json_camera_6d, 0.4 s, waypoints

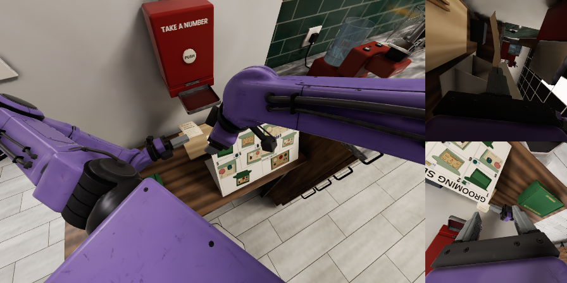R 9 -10 435, -25 28 93, -39 85 -36, 70. L -114 -13 681, 86 -42 28, 0 -56 -83, 0. Base. Head 35 56. Camera 714, 0 -56 -83
{"right": {"position": [0.009, -0.010, 0.435], "rotation": [0.887, 0.451, 0.099, -0.390, 0.846, -0.363], "gripper": 0.070}, "left": {"position": [-0.114, -0.013, 0.681], "rotation": [-0.504, -0.715, 0.485, -0.001, -0.561, -0.828], "gripper": 0.000}, "base": [0.000, 0.000, 0.000], "head": [0.610, 0.978]}

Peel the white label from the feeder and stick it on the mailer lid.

{"right": {"position": [0.007, -0.010, 0.435], "rotation": [0.887, 0.450, 0.098, -0.390, 0.847, -0.363], "gripper": 0.070}, "left": {"position": [-0.116, -0.012, 0.680], "rotation": [-0.505, -0.714, 0.484, 0.000, -0.561, -0.828], "gripper": 0.000}, "base": [-0.010, -0.001, 0.126], "head": [0.609, 0.978]}
